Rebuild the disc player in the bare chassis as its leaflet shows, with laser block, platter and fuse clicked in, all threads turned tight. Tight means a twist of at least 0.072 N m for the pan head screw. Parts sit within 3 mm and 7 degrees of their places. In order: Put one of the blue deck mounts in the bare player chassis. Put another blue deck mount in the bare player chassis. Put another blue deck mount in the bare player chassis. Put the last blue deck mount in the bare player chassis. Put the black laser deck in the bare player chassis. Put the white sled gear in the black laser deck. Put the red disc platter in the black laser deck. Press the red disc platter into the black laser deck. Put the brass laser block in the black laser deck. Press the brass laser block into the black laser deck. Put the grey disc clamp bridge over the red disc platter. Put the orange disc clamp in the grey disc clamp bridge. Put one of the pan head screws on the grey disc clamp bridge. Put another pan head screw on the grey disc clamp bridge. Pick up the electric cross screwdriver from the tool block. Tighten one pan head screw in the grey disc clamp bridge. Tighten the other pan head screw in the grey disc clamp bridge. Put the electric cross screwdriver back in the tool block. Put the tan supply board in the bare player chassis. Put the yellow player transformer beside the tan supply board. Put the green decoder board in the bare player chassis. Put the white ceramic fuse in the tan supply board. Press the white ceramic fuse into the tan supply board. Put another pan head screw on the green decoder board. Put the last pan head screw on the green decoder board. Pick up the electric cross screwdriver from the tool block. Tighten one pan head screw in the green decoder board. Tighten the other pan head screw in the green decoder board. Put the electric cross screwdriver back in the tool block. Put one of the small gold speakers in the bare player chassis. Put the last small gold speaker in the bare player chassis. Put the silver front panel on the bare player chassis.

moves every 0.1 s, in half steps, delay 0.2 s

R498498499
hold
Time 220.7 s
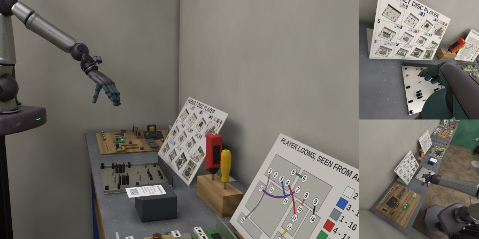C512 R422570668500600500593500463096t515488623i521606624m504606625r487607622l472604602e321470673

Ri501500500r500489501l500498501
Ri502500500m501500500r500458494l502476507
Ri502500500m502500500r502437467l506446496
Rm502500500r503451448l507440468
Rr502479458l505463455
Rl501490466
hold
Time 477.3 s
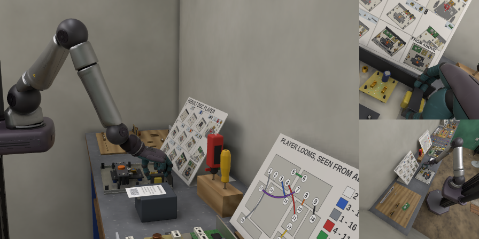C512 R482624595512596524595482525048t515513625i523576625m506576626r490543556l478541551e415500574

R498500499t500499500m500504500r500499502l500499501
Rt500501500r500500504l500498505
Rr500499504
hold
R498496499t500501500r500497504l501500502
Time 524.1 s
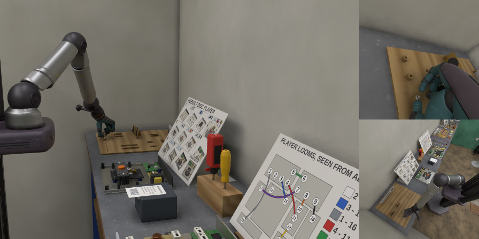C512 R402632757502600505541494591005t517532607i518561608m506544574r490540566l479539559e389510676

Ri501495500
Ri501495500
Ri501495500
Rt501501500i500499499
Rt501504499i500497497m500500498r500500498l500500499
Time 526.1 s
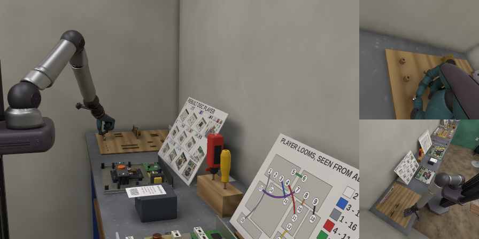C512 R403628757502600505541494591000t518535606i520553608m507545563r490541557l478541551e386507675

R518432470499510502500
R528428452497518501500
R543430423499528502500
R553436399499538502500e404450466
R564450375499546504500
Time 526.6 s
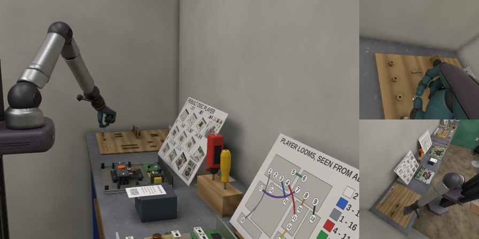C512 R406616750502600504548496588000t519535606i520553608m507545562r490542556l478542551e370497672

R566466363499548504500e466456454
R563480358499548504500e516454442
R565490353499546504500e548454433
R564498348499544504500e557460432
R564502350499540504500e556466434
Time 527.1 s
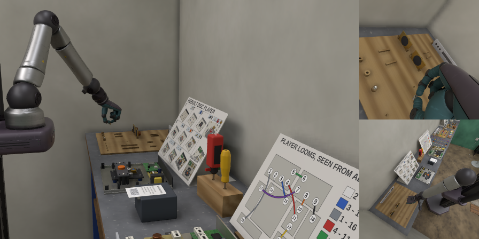C512 R419608724500600504574497568000t519535606i520553608m507545562r490542556l478542551e368487660

R564504350499536504500e559472432
R564506350497534503500e561478431
R568508349499528502500e567482427
R572510349499524502500e573486422
R576512350e576492419
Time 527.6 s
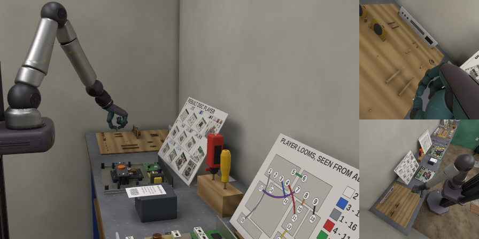C512 R432609695499600503589500546000t519535606i520553608m507545562r490542556l478542551e380481646

R579516353e576500417
R582520358e582508412
R585524361
R590532367
R594538372
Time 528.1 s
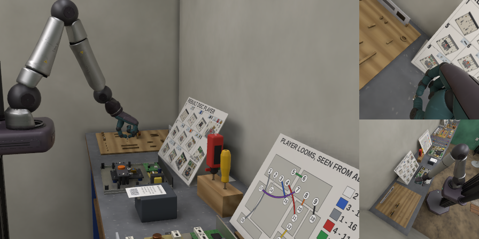C512 R449613666498600503591500541000t519535606i520553608m507545562r490542556l478542551e397481628

R590548386
R578556405
R554560435
R530556463
R513538485
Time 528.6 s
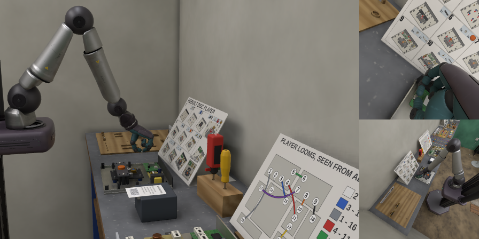C512 R466624643498600504591500541000t519535606i520553608m507545562r490542556l478542551e415490608

R504520495
hold
hold
hold
hold
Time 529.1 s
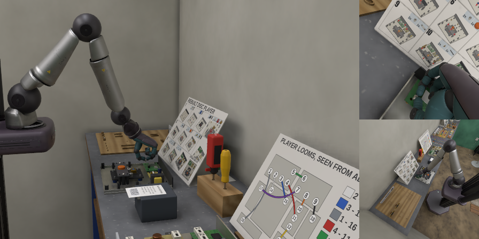C512 R468628642498600503591500541000t519535606i520553608m507545562r490542556l478542551e419494606

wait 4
R496500501499500491500
R495502503497500484500
R495504503497500484500
R497504501
R498504499
R499502497501500498500
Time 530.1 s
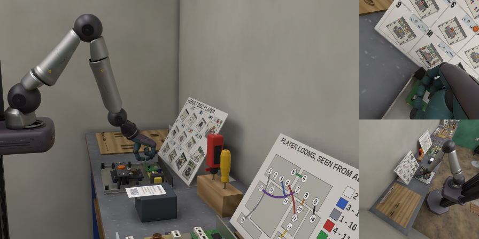C512 R467628643505600502591494541000t519535606i520553608m507545562r490542556l478542551e420495611

hold
hold
hold
R498502499
R498506499
R498508499
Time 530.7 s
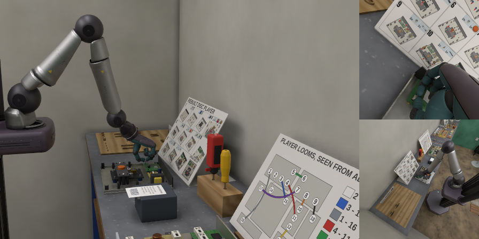C512 R467629643506600502591494541000t519535606i520553608m507545562r490542556l478542551e420495611

R498510499
hold
hold
Rt501506498i500493496r500501499
hold
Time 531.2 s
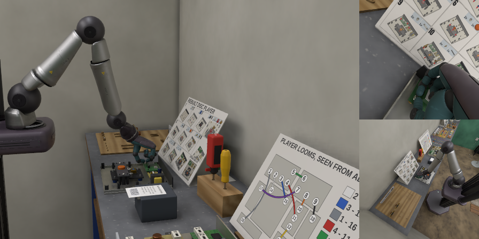C512 R467630643506600502591494541000t518535606i520553608m507545562r490542556l478542551e421496611

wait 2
Rt501503498i501497498
Rt500500499i500500501
Rt500498500i500502500
Rt500495501i499504500
Rt500493501i499511499m500499503r500499502l500499501
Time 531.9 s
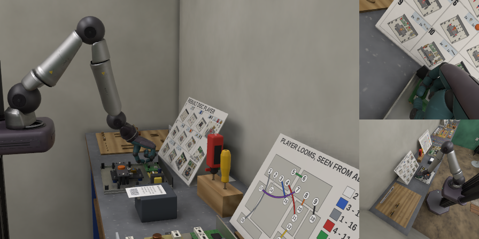C512 R467630643506600502591494541000t518534606i519553608m507545562r490543556l478542551e421497611

Rt500498500m500499507r500498506l500499503
Rt499500500i499505500m500499509r500499504
Rr500497504l501499506
Rm500500504r500498504
Rm500500503l500500503
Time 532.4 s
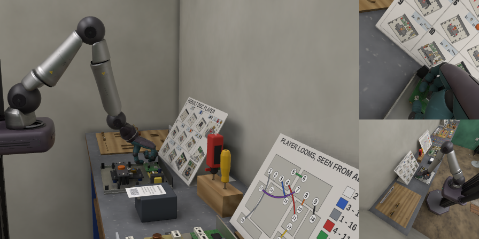C512 R467631643506600502591494541009t518530607i518564608m507543572r490540561l478540556e421497611

R499488497l500500502
R498470499r500501502
R490452512
R479438533
R461438565500502500500l500499500
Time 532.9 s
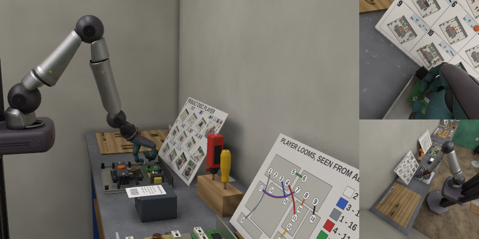C512 R467626644506600502591493541009t518530607i518564608m507543574r490540565l478540559e419494611

R441444595500506500500r500500501
R423456618
R413468630500506500500
R408478633500506500500
R406486634500506500500e410494614
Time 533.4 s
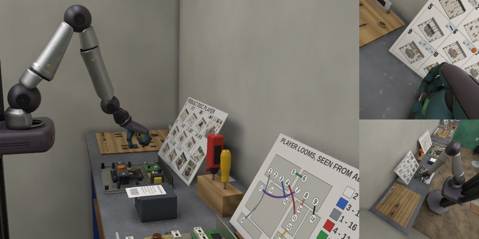C512 R456617662506600502592494538009t518530607i518564608m507543574r490540566l478539559e404485629

R406492634500506500500
R406496634500506500500
R404500633499506502500
R405502636501506503500
R405504636502506501500
